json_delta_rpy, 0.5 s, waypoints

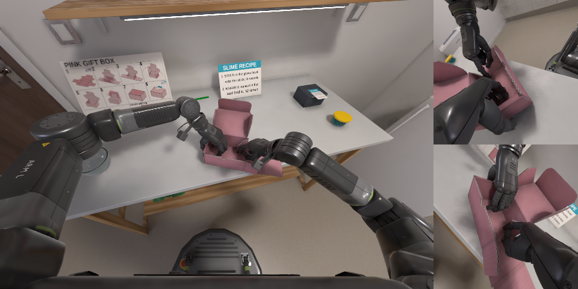R 418 -140 826, 0 0 -100, 87 49 0, 0, tips 33 78 95, 29 108 122, 5 40 64, -10 37 59, -22 37 54. L 468 22 821, 2 10 -99, 23 97 11, 51, tips 15 -13 124, 21 -78 125, 4 -80 125, -13 -81 121, -27 -83 109. Base. Head 0 48. Camera 107 0 1331, 61 0 -79, 0 -100 0

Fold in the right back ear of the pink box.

{"right": {"position": {"x": 19.5, "y": 9.6, "z": -0.7}, "rotation": {"roll": 0.1, "pitch": 0.0, "yaw": 0.1}, "thumb": {"thumb_x": 0.5, "thumb_y": 0.6, "thumb_z": 0.2}, "index": {"index_x": 1.2, "index_y": 3.1, "index_z": -1.0}, "middle": {"middle_x": 0.0, "middle_y": 0.0, "middle_z": -0.1}, "ring": {"ring_x": -0.1, "ring_y": 0.1, "ring_z": -0.3}, "little": {"little_x": 0.3, "little_y": 0.0, "little_z": 0.0}}, "left": {"position": {"x": -1.0, "y": 2.3, "z": -13.8}, "rotation": {"roll": 1.8, "pitch": -0.1, "yaw": 0.0}, "grip": 0.64, "thumb": {"thumb_x": 0.1, "thumb_y": -0.1, "thumb_z": 0.0}, "index": {"index_x": -1.0, "index_y": -14.7, "index_z": 0.0}, "middle": {"middle_x": 1.0, "middle_y": -5.3, "middle_z": 1.0}, "ring": {"ring_x": 0.0, "ring_y": -0.1, "ring_z": 0.0}, "little": {"little_x": 0.0, "little_y": -0.1, "little_z": 0.0}}, "head": {"pan": 0.1, "tilt": 0.1}}
